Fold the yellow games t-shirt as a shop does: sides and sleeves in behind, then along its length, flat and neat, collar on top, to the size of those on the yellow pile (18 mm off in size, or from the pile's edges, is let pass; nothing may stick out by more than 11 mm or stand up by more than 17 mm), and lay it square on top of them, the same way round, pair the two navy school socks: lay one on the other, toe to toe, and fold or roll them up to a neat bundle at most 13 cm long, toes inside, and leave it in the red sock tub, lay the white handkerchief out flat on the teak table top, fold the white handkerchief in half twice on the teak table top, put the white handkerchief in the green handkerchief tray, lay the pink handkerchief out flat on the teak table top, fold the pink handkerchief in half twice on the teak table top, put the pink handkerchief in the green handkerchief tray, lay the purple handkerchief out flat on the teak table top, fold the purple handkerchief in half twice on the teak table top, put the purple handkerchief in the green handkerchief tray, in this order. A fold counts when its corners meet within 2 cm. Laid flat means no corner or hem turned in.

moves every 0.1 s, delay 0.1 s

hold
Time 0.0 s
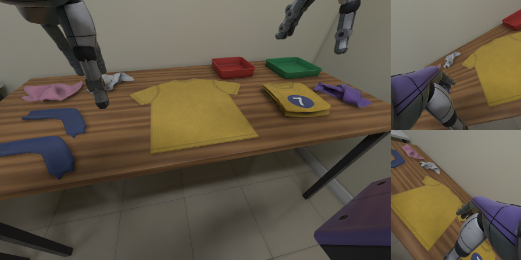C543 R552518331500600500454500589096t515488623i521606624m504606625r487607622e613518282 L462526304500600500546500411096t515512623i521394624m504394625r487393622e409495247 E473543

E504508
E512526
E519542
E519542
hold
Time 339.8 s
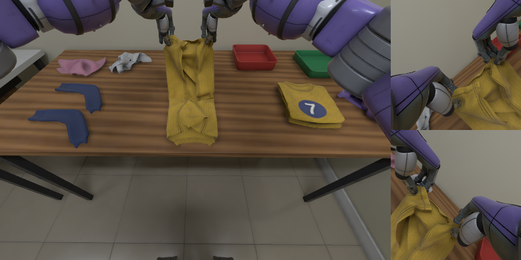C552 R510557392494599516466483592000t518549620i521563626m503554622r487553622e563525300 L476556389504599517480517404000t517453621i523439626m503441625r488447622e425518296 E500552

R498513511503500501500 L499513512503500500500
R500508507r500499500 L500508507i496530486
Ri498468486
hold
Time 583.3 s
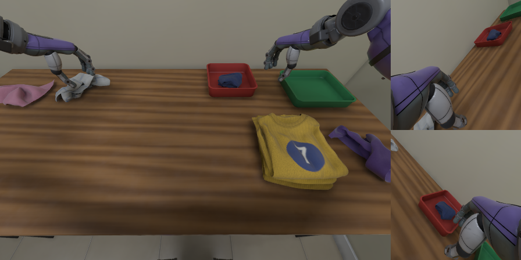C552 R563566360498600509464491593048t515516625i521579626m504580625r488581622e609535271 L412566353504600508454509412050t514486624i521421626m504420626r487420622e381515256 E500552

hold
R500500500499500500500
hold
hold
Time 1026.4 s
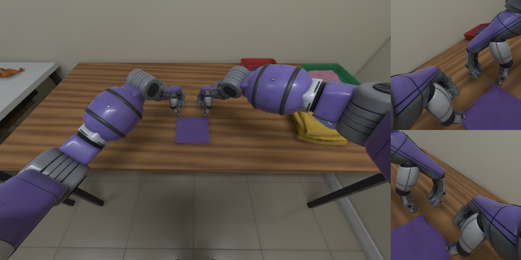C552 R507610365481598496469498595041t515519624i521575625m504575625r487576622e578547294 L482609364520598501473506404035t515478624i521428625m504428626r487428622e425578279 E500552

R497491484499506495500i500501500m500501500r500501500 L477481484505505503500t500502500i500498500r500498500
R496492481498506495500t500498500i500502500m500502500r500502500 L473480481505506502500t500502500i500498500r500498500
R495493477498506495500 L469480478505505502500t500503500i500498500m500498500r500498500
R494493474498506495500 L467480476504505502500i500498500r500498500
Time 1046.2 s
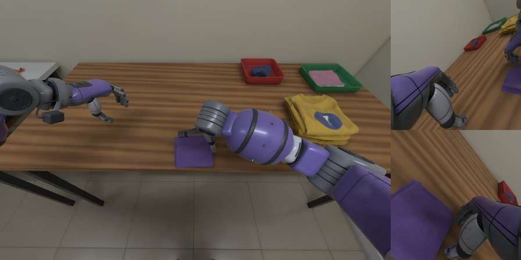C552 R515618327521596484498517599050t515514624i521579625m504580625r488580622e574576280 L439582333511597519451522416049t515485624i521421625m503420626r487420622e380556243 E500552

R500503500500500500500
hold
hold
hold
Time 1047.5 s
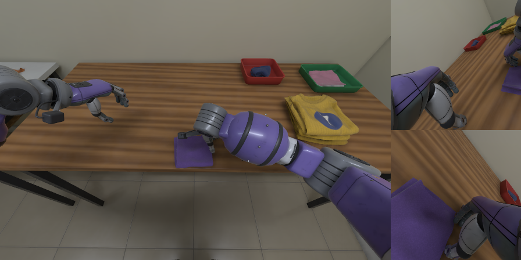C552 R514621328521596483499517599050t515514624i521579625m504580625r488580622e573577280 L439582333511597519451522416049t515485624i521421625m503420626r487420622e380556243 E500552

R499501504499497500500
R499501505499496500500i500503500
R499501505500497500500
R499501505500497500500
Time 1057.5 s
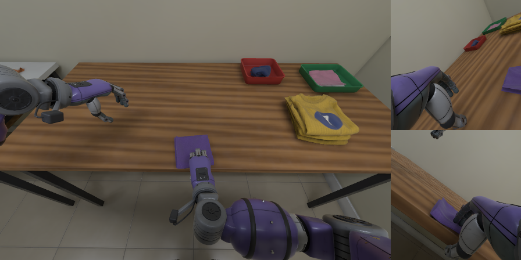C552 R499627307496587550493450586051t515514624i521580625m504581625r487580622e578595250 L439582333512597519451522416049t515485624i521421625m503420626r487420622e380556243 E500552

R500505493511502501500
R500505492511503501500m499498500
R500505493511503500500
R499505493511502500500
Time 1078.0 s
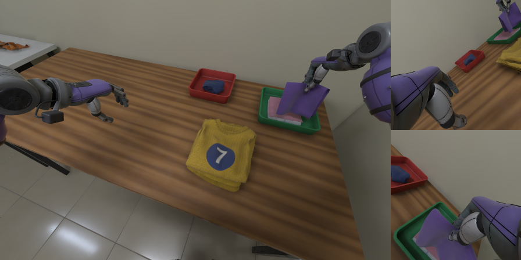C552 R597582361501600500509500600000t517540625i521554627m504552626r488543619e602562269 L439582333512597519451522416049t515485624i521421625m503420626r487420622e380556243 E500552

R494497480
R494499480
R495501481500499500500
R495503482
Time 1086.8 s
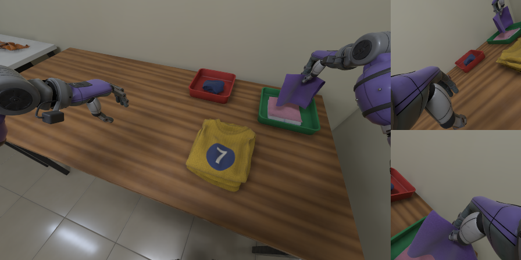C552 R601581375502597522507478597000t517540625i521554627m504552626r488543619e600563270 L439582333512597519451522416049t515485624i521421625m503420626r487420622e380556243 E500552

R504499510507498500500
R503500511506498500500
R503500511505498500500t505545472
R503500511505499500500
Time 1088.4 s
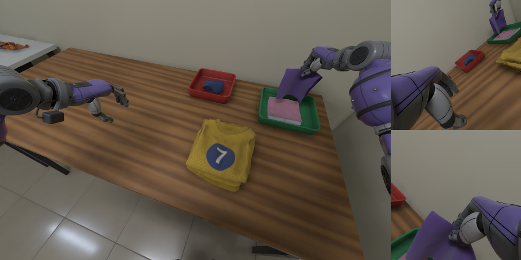C552 R604580384501593538502462593000t517540625i521554627m504552626r489543619e598564272 L439582333512597519451522416049t515485624i521421625m503420626r487420622e380556243 E500552

hold
hold
hold
hold
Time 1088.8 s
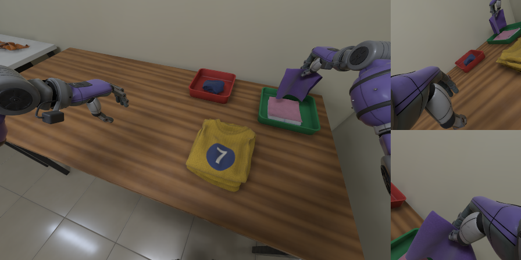C552 R604580384501593537502463593000t517540625i521554627m504552626r489543619e598564272 L439582333512597519451522416049t515485624i521421625m503420626r487420622e380556243 E500552

hold
hold
hold
hold
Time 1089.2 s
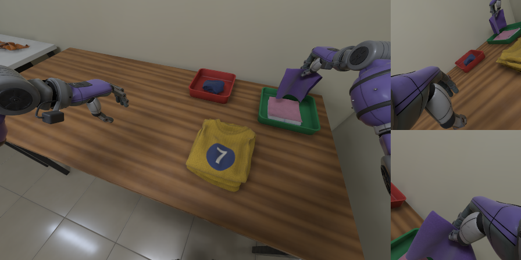C552 R604580384501593537502462593000t517540625i521554627m504552626r489543619e598564272 L439582333512597519451522416049t515485624i521421625m503420626r487420622e380556243 E500552

hold
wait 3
R499499496498501500500
R498499491497501500500
R497499488496502501500
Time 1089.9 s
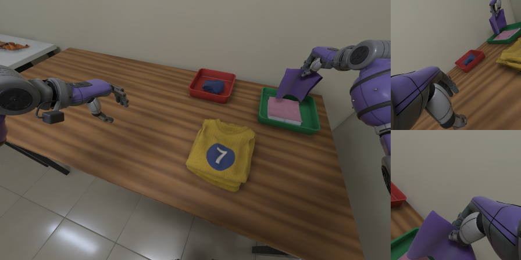C552 R603580382501593536503464593000t517540625i521554627m504552626r489543619e598564272 L439582333512597519451522416049t515485624i521421625m503420626r487420622e380556243 E500552

R497498488495502502500
R497498487495502502500
R496499486495502502500
R496500485494502502500
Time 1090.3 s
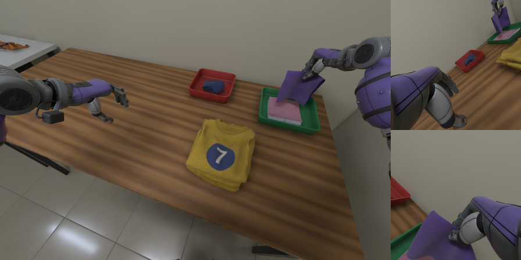C552 R602579377500595530507470595000t517540625i521554627m504552626r489543619e600565269 L439582333512597519451522416049t515485624i521421625m503420626r487420622e380556243 E500552

R496499485494502502500
R496499484494502502500
R496500482493503502500
R495500481493503502500
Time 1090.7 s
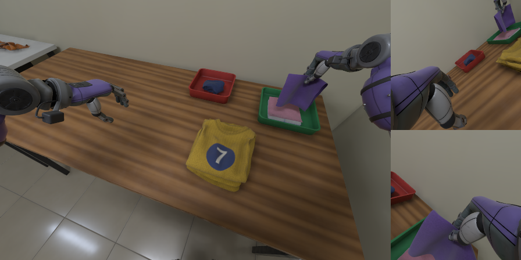C552 R600579370498598521511479597000t517540625i522554627m504552626r489543619e602565267 L439582333512597519451522416049t515485624i521421625m503420626r487420622e380556243 E500552

R494500480494503503500
R494501479495503504500
R494501478494503504500
R494503478494503504500
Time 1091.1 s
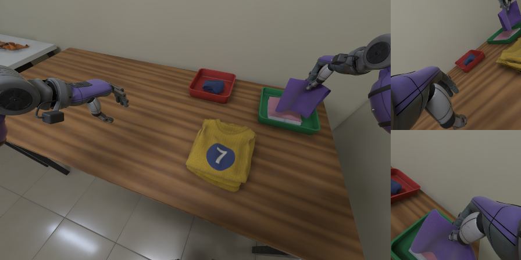C552 R598580360494599513516488598000t517540625i522554627m504552626r489543619e605565263 L439582333512597519451523416049t515485624i521421625m503420626r487420622e380556243 E500552

R494503478494503504500
R494504480495502504500
R494505480496502503500
R495508480497502502500
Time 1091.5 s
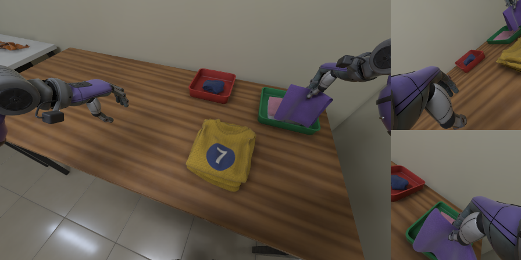C552 R595581351489599506521496598000t517540625i522554627m504552626r489543619e607566258 L439582333512597519451522416049t515485624i521421625m503420626r487420622e380556243 E500552

R495510483497501502500
R497512488498501501500
R498514492499501501500
R499517495499501501500
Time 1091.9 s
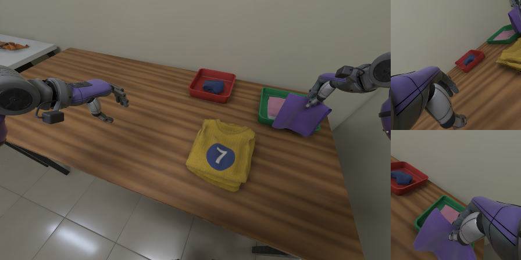C552 R593586344488599504523499597000t517540625i522554627m504552626r489543619e609567252 L439582333512597519451523416049t515485624i521421625m503420626r487420622e380556243 E500552

R499518497
R500517499500501500500
R500514501500501500500
R501512505
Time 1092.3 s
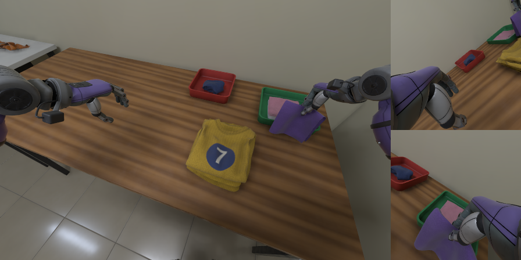C552 R593593343487599503524500597000t517540625i522554627m504552626r489543619e609570249 L439582333512597519451522416049t515485624i521421625m503420626r487420622e380556243 E500552

R502511509
R504509512
R504507514
R504506514
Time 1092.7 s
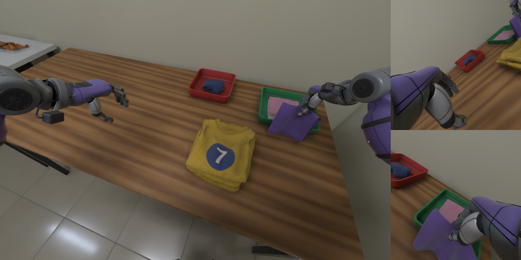C552 R594597347487599503524500597000t517540625i522554627m504552626r489543619e607572251 L439582333511597519451522416049t515485624i521421625m503420626r487420622e380556243 E500552

R504505513
R504505513
R504504513
R503505512
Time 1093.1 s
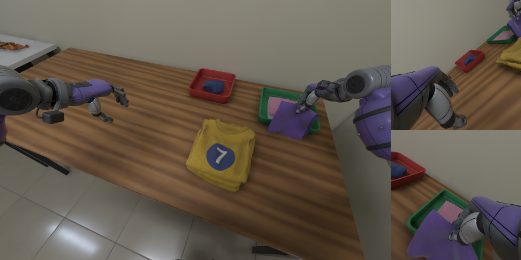C552 R596599353487599503524500597000t517540625i522554627m504552626r489543619e604572255 L439582333511597519451522416049t515485624i521421625m503420626r487420622e380556243 E500552

R503504511
R503503512
R503503511
R503503510
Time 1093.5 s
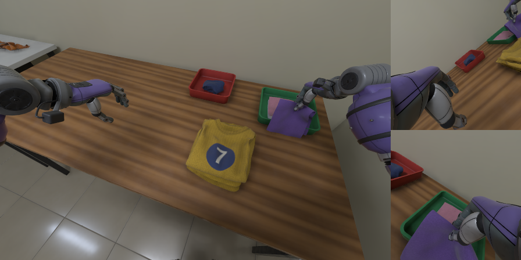C552 R597601358487599503524500597000t517540625i522554627m504552626r489543619e602572260 L439582333511597519451522416049t515485624i521421625m503420626r487420622e380556243 E500552

R503502510
hold
R501500502
hold
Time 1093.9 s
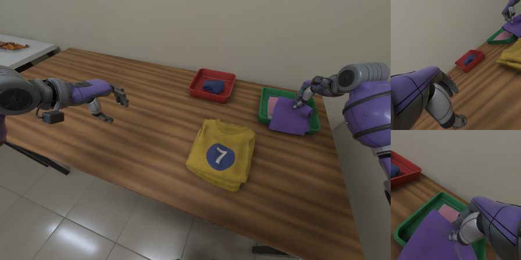C552 R598602361487599503524500597000t517540625i522554627m504552626r489543619e600571263 L439582333511597519451522416049t515485624i521421625m503420626r487420622e380556243 E500552

hold
R501497502t504543474i496469484
R501495503t503536481i497473487m501487493r500501501
R501493504500499500500t502531486i497477490m501489495r500502501
R501492505500498500500t501528488i497479491m501490495
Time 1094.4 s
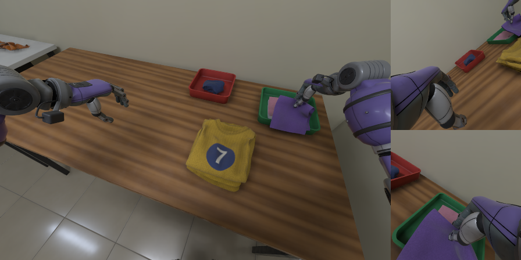C552 R598600362487599503524500597000t517539625i522554627m504552626r488543619e600570264 L439582333511597519451522416049t515485624i521421625m503420626r487420622e380556243 E500552

R501490506500498500500t501525489i498481492m501491495
R501489506500498500500t500524491i497482493m500491495r500501501
R502489505500498500500t500522491i498483493r499501501
R502489504500498500500t501521492i501483494m500492496
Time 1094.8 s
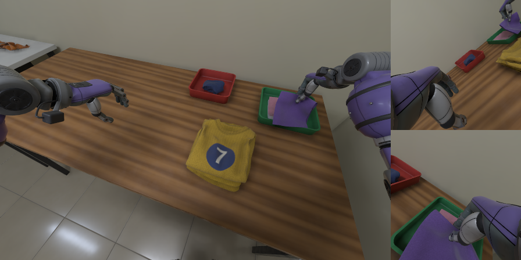C552 R599596365487599503521500598000t517539625i521554627m504552626r488545620e600568267 L439582333511597519451522416049t515485624i521421625m503420626r487420622e380556243 E500552

R501489505501498500500t500521492
R501490504500498500500t500521492i499485494m501493496
R501491503500498500500t500520493i498486495r500499500
R501492503500498500500
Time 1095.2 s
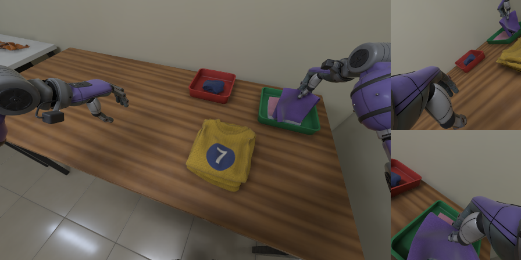C552 R600592366487599503518500598000t517538625i521553627m504552627r487546621e599566269 L439582333511597519451522416049t515485624i521421625m503420626r487420622e380556243 E500552

R501494502
R500495501500499500500m500493497
R500497501t500519493
hold
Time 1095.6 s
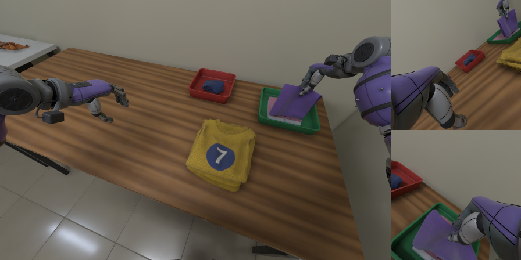C552 R600589367487599503516500599000t517538625i521553626m504552627r487545621e599564271 L439582333511597519451522416049t515485624i521421625m503420626r487420622e380556243 E500552

hold
hold
hold
hold
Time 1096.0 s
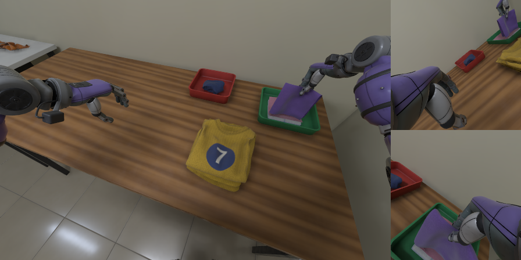C552 R600589367487599503516500599000t517538625i521553626m504552627r487545621e599564271 L439582333512597519451522416049t515485624i521421625m503420626r487420622e380556243 E500552

hold
hold
hold
hold
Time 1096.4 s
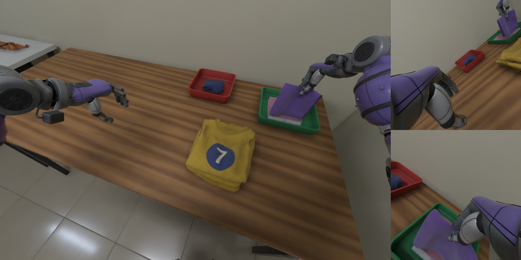C552 R600589367487599503516500599000t517538625i521553626m504552627r487545621e599564271 L439582333512597519451522416049t515485624i521421625m503420626r487420622e380556243 E500552

hold
hold
hold
hold
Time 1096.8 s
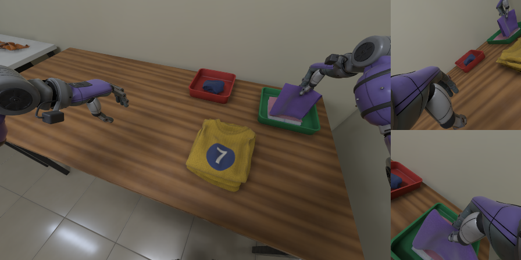C552 R600589367487599503516500599000t517538625i521553626m504552627r487545621e599564271 L439582333512597519451522416049t515485624i521421625m503420626r487420622e380556243 E500552

hold
hold
R499500497
R498500494
R498500493
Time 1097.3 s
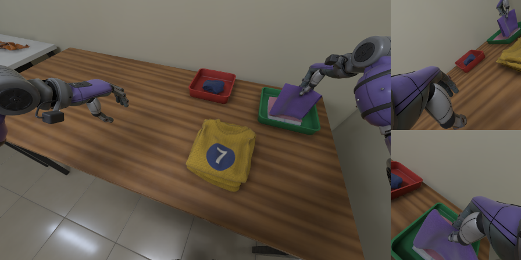C552 R599589366487599503516500599000t517538625i521553626m504552627r487545621e599564271 L439582333512597519451522416049t515485624i521421625m503420626r487420622e380556243 E500552

R498501492
R498501492499501501500
R497502491
R497504491500501500500
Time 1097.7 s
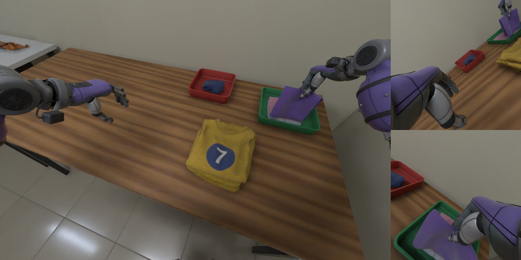C552 R599589363486599502517500599000t517538625i521553626m504552627r487545621e601565268 L439582333512597519451522416049t515485624i521421625m503420626r487420622e380556243 E500552

R497506491500501500500
R497507491
R497508491500501500500
R498509492500502500500
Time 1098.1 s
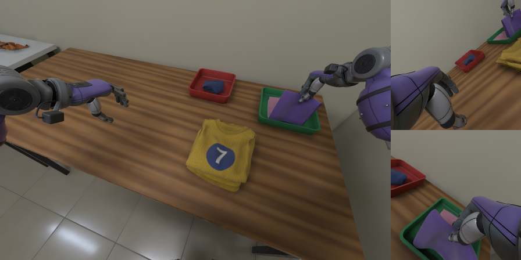C552 R597592359486599503518500598000t517538625i521553626m504552627r487545621e602568264 L439582333512597519451522416049t515485624i521421625m503420626r487420622e380556243 E500552

R498510493e504503491
R499510496500501500500
R500510499
R501510502
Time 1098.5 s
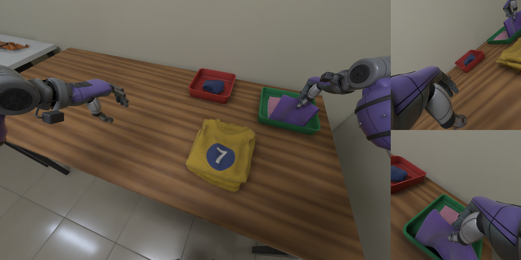C552 R597596357486599503520500598000t517538625i521553626m504552627r487545621e604569260 L439582333512597519451522416049t515485624i521421625m503420626r487420622e380556243 E500552

R501509504
R501508505
R501507506
R502506507
